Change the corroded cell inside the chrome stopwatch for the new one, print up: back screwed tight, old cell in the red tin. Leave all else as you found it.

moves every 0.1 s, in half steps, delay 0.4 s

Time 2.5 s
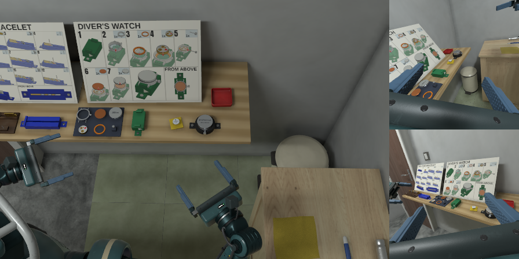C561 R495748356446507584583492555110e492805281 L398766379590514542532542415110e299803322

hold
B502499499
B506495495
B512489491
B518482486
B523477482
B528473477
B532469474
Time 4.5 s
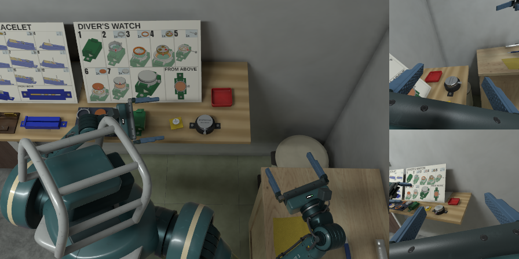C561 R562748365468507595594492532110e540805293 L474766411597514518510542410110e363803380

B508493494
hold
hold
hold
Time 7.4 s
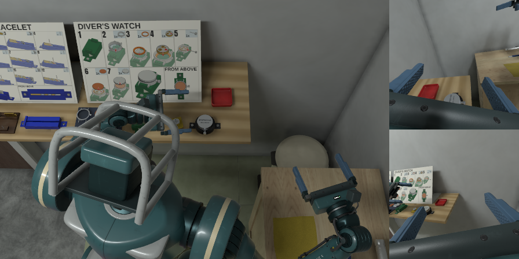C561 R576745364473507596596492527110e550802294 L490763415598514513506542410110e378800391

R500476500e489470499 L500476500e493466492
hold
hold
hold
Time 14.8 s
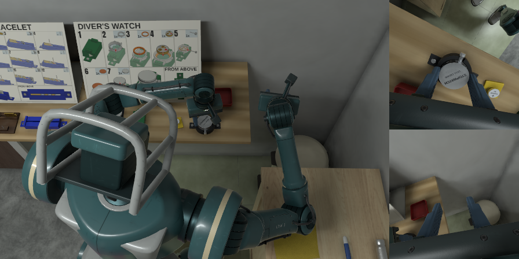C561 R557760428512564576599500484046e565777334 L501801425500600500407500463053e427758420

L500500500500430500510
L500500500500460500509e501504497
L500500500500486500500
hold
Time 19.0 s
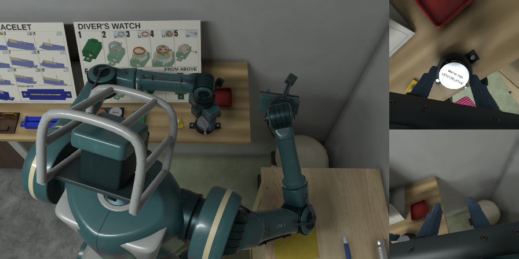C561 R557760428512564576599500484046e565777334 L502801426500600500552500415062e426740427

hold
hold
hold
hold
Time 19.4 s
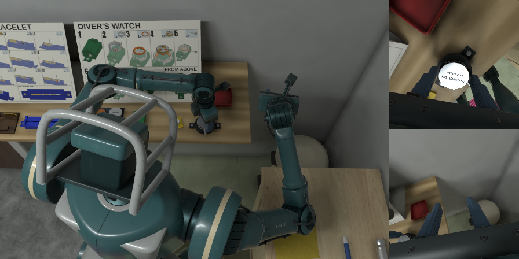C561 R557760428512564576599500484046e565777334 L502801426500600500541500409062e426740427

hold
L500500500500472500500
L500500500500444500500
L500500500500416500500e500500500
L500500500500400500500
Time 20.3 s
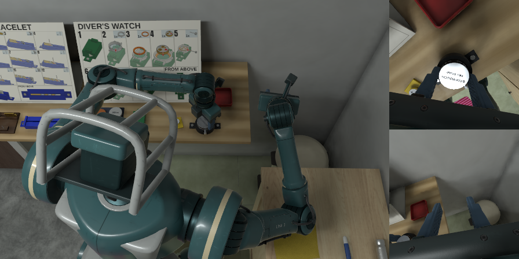C561 R557760428512564576599500484046e565777334 L501801426500600500576500435053e426740426

L502500499500390500500e499508498
L502500499500390500500
L500500500500390500500
L499500498500390500500
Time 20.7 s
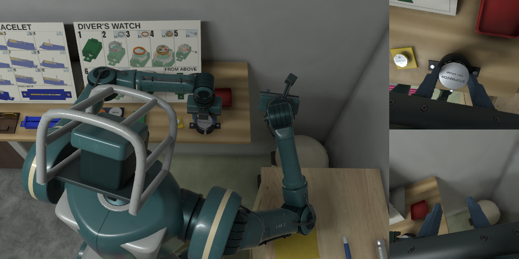C561 R557760428512564576599500484046e565777334 L501801426500600500600500509053e426743426

L500500500500388500500e499512496
L500500500500388500500
L500500500500388500500
L500500500500388500500
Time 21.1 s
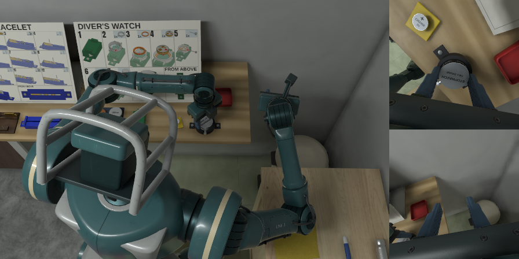C561 R557760428512564576599500484046e565777334 L501801426500600500564500577053e426746425

L500500500500390500500e501512496
L500500500500390500500
L500500500500388500500
L500500500500390500500
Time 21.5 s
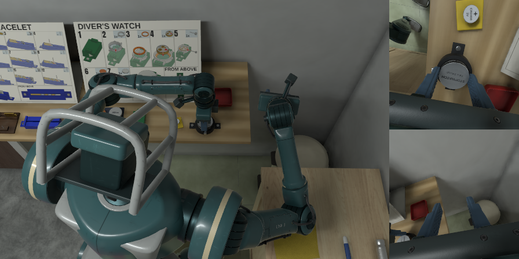C561 R557760428512564576599500484046e565777334 L501801426500600500488500599053e426749424

L500500500500388500500e502518493
L500500500500390500500
L500502500500390500500
L500502500500390500500e503518490
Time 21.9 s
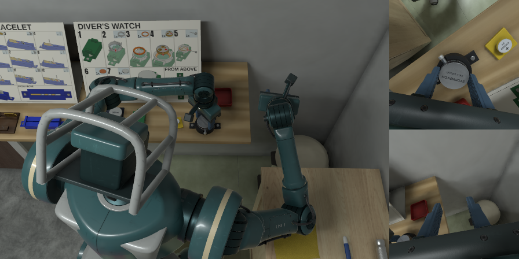C561 R557760428512564576599500484046e565777334 L501801426500600500421500561053e426752423

L500502500500388500500
L500502500500388500500
L500502500500388500500
L500502500500392500500e505518490
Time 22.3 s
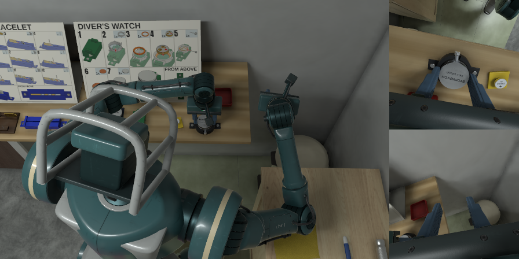C561 R557760428512564576599500484046e565777334 L501800426500600500401500487053e427756421

L499502498500408500500
L497502499500428500510
L497502499500458500509
hold
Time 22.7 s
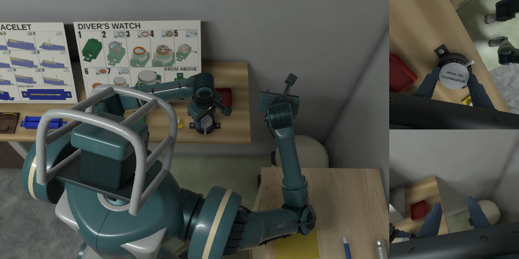C561 R557760428512564576599500484046e565777334 L502800426500600500440500420053e428761418

hold
hold
hold
L501500502500526500500
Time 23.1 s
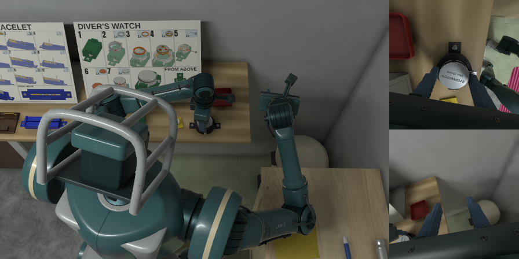C561 R557760428512564576599500484046e565777334 L501801425500600500480500402062e428763417

L501500502500554500500
L500500500500582500500
L500500500500598500500
L500498500500606500500e495472516
L502500499500606500500
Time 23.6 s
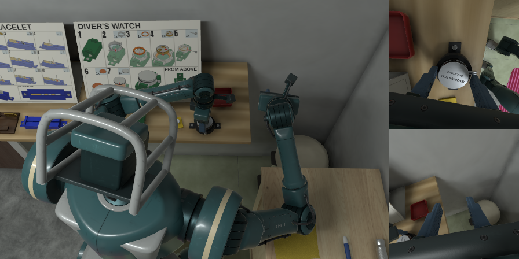C561 R557760428512564576599500484046e565777334 L501801426500600500469500405062e428762418

L500498500500606500500
L500500500500606500500
L500500500500608500500
L500500500500608500500
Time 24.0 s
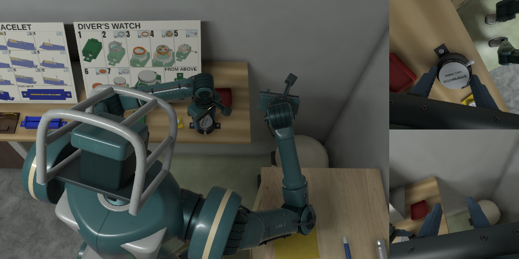C561 R557760428512564576599500484046e565777334 L501801426500600500415500447062e427757421

L500500500500608500500e499476511
L500500500500608500500
L500498500500608500500
L500500500500608500500
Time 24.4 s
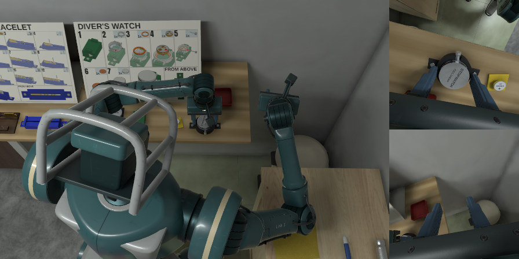C561 R557760428512564576599500484046e565777334 L501801426500600501402500521062e426754422

L500500500500608500500
L500500500500606500500
L501498502500608500500e502480506
L500500500501608502500
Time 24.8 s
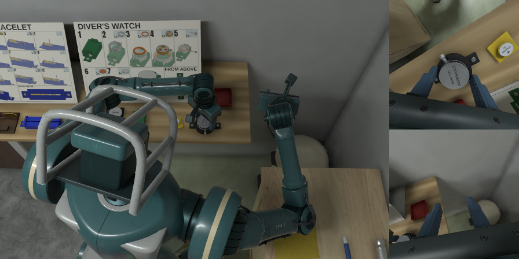C561 R557760428512564576599500484046e565777334 L501800425500600500445500584062e426750424

L500500500500608500500
L500500500500608500500
L500500500500606500500
L500500500500608500500e499482504
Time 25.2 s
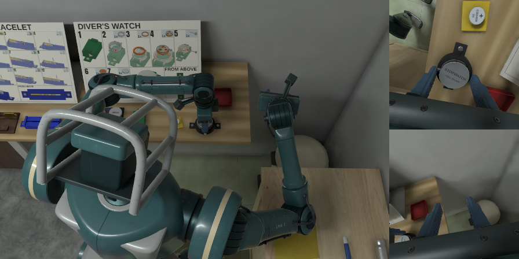C561 R557760428512564576599500484046e565777334 L501801426500600500519500598062e426746425

L500500500500608500500
L501498502500608500500
L502500499500606500500
L502500499500606500500
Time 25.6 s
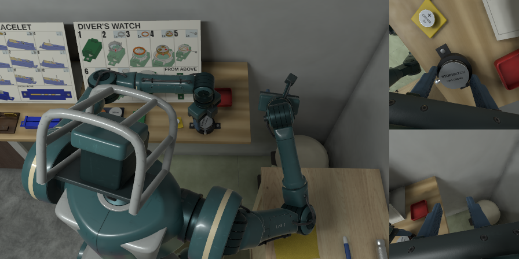C561 R557760428512564576599500484046e565777334 L501801425500600500582500557062e426744426

L500500500500608500500
L498500501499604498500e499486504
L498500501499590498500
L500500500500570500500
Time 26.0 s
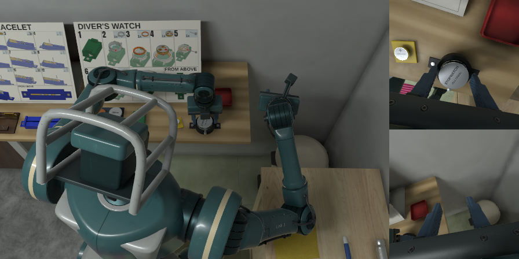C561 R557760428512564576599500484046e565777334 L502801426500600500599500484062e426742426

L502500499500542500500
hold
hold
L498500501500498500480
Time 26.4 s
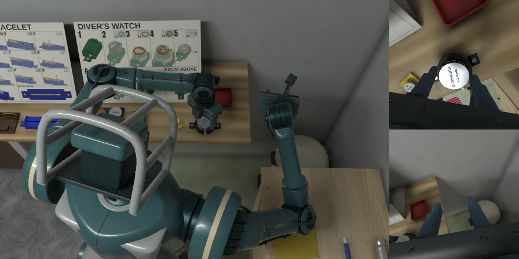C561 R557760428512564576599500484046e565777334 L501801426500600500566500425062e426739427

hold
hold
hold
hold
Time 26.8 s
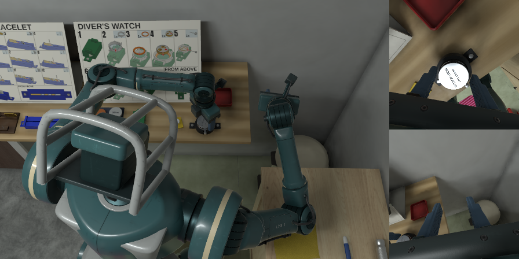C561 R557760428512564576599500484046e565777334 L502801426500600500556500417062e426739427

hold
L500500500500474500500
L500500500500442500500
L500500500500414500500
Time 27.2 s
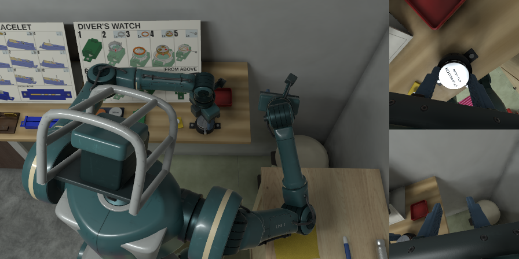C561 R557760428512564576599500484046e565777334 L501801426500600500556500417053e426739427

L500500500500396500500
L500500500500386500500e502502499
L502500499500384500500
L502500499500386500500
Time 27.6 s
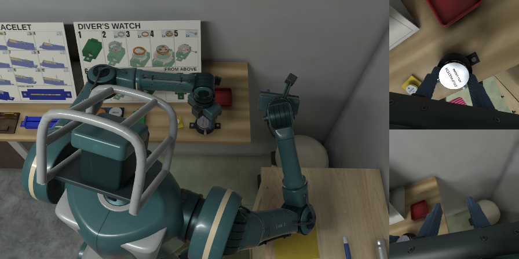C561 R557760428512564576599500484046e565777334 L501801426500600500582500443053e426741426

L500500500500384500500
L500500500500384500500
L500500500500384500500
L499500498498384501500
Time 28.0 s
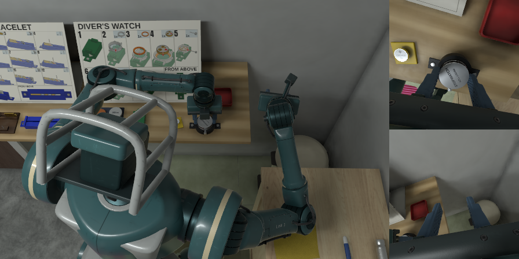C561 R557760428512564576599500484046e565777334 L502801426500600500598500521053e426742426

L500500500500384500500e501510497
L500500500500386500500
L500500500500384500500
L500500500500384500500
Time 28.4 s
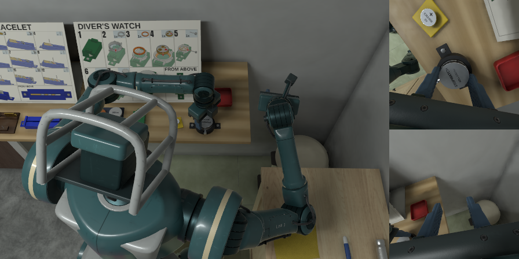C561 R557760428512564576599500484046e565777334 L501800426500600500550500586053e426746425

L502500499500384500500
L502500499500384500500e500514494
L500500500499386498500
L500500500500384500500
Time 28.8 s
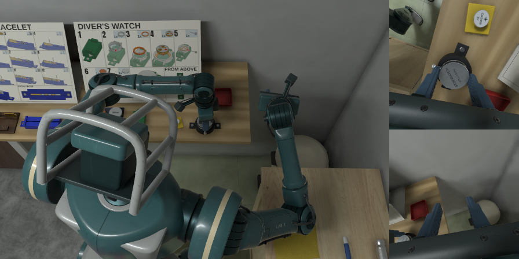C561 R557760428512564576599500484046e565777334 L501800426500600500471499596053e426749424

L500500500500384500500
L500502500500384500500e502516493
L500502500500384500500
L500502500500384500500
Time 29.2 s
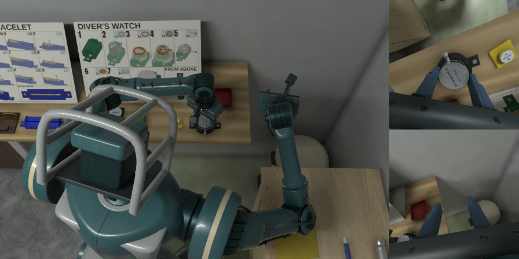C561 R557760428512564576599500484046e565777334 L501800426500600500410500543053e426752423

L500502500500384500500
L500502500500386500500
L500502500500388500500e502520489
L500502500500402500500
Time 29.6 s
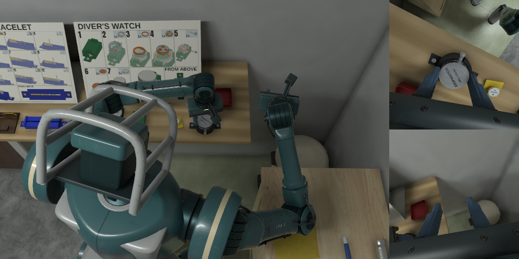C561 R557760428512564576599500484046e565777334 L502800426500600500408500462053e427756421

L500502500500424500500
L499502498500456500500
hold
hold
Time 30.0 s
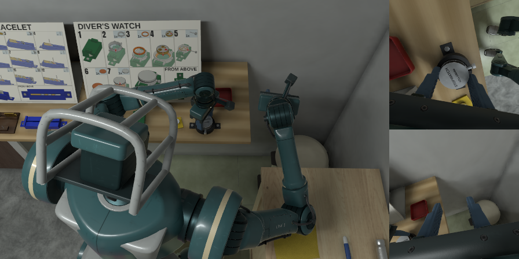C561 R557760428512564576599500484046e565777334 L502800426500600500461500408053e428761418

hold
L500498500
L502492499
L502482499
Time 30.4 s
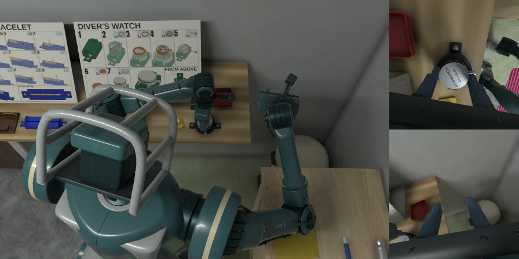C561 R557760428512564576599500484046e565777334 L502800426500600500480500402053e428762417

L500476500
L492474507500502500500
L482476515500504500500
L463484527500506500500
L447494537500510500500e450492519
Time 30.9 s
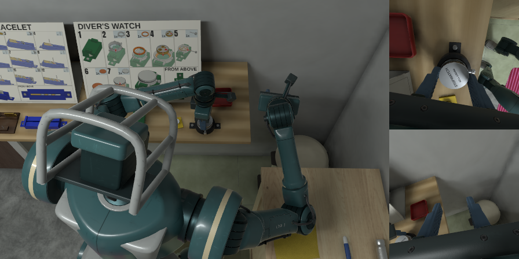C561 R557760428512564576599500484046e565777334 L502797425500600500479500402053e429761418

L439500544500512500500
R498502501 L436500543500510500500
R489506499499496498500 L436500535500510500500
R475512500497490499500 L430500530501508502500
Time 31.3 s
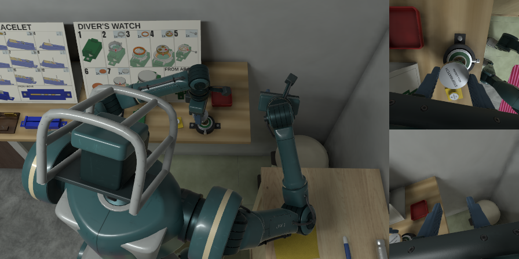C561 R557760428512564576599500484046e565777334 L495794430500600500475500403053e423759421

R451524500497480499500 L422500520501506502500
R430536499498472501500 L415500512500504500500e415490506
R416544497496466499500 L412500502e406480504
R413546498496464499500 L412500496e410482497
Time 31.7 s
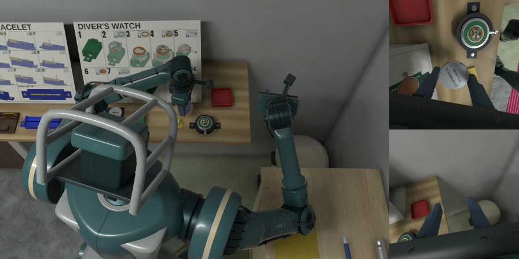C561 R554762428510565576599499487046e565777334 L481794438500600500468500405053e410759423

R409548499496464499500 L413500492
R408548497496464499500 L414500489
R410548495496462499500 L412500490
R410546495496462499500 L413500492
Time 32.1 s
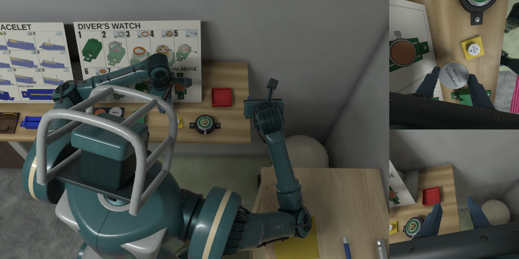C561 R538770428493567574600499510046e562781332 L463794439500600501466501406053e391757423

R414546496496464499500 L417498492
R420544495496468501500 L423500492
R433540495498474501500e477514506 L443500494
R446534497498478501500e479514505 L465500497
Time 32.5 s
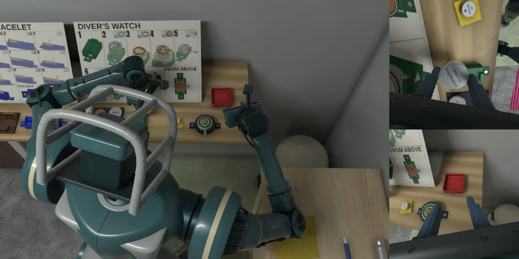C561 R519780427475569568593499536046e558784332 L445794437500600501466501406053e373755418

R464526500498484501500 L485500499
R478518499498490501500
hold
R497502499 L500498500
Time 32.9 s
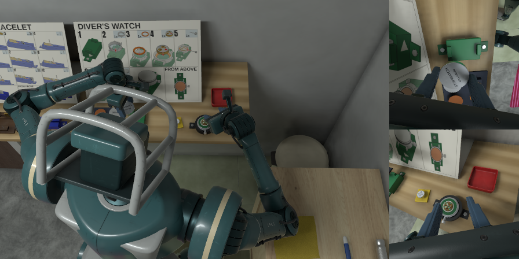C561 R505789426462570560584500554046e554787333 L432794436500600500466500406053e362752412

hold
hold
R498504501500500500496
R495512504500500500487
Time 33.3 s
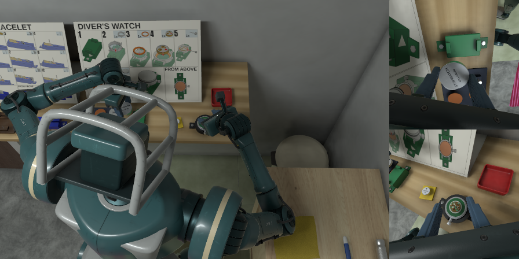C561 R502791425459571558582500557046e553787334 L432794436500600500466500406053e361752412

R492522509
R489530512500500500494
R491532510
R494528506
R497522503
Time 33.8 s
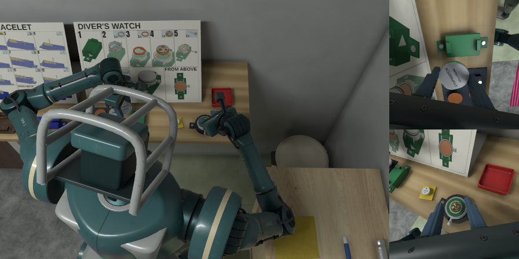C561 R501793426459571558582500557033e552788334 L432794436500600500466500406053e361752412

R499516503
R500510500
R500506500
hold
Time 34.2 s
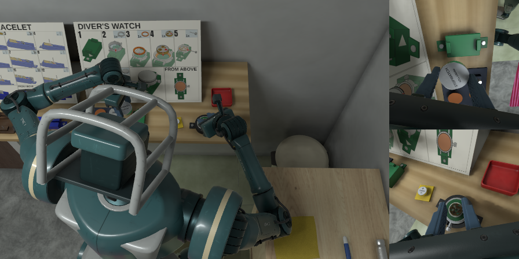C561 R499799428459571558582500557028e550789333 L432794436500600500466500406053e361752412

hold
R500504500499500498491
hold
hold
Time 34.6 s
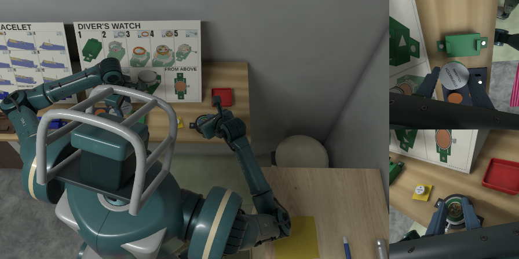C561 R499800428459570558582500557028e550789332 L432794436500600500466500406053e361752412

hold
R502502499498500501490
R502498499498500501490
R506484506500500500490
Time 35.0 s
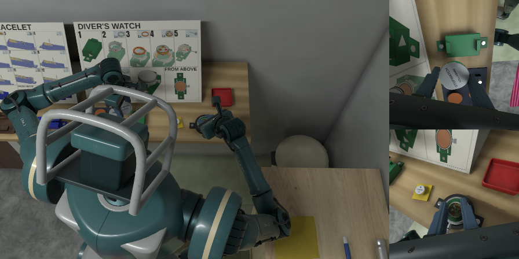C561 R499800428459570558582499557024e550789332 L432794436500600500466500406053e361752412

R513460519
R526456540500498500500 L500500500
R542470560500496500500
R552488573500494500500
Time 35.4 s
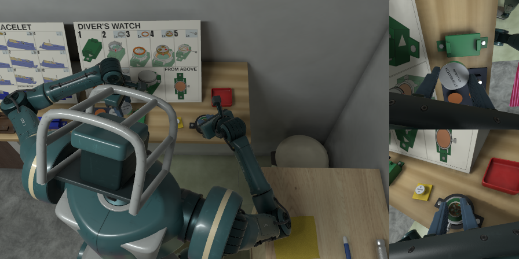C561 R500799428459571558582500557023e551789333 L432794436500600500466500406053e361752412

R556498578500494500500e500470551
R550504572500496500505e495476546
R538512555
R527516537502498499500
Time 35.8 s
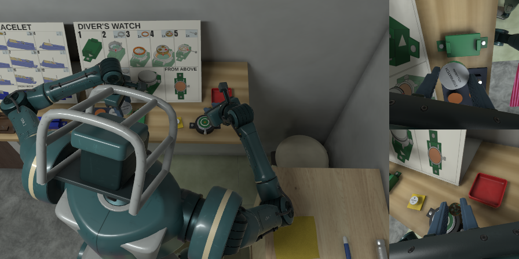C561 R507793440458571557580500560023e553783343 L432794436500600500466500406053e361752412

R518514521
R508510512
hold
hold
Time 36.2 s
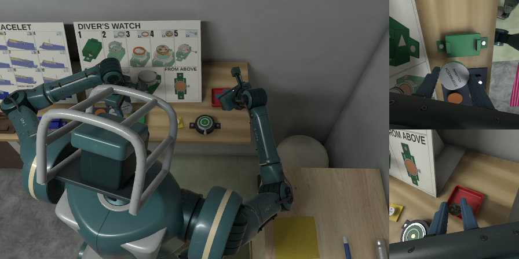C561 R516795452457571556579500561023e552779351 L432794436500600500466500406053e361752412

hold
R499508503
R496516508
R492530513
